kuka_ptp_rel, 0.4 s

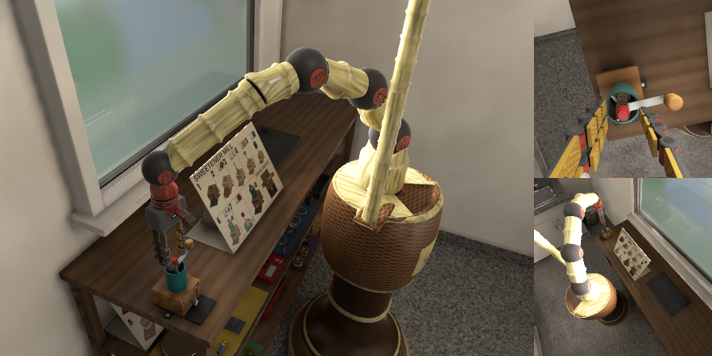R joints -67 37 20 62 0 61 65, 312 675 1013, 0 -1 -100, 5 -100 1, 45. Torso joints 269. Base. Camera -338 1153 1823, 48 -66 -58, -79 -61 4

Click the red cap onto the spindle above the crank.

PTP_REL {A1 -0.01, A2 -2.08, A3 -2.73, A4 -1.23, A5 0.04, A6 6.01, A7 -0.02}
GRIP(70.2)
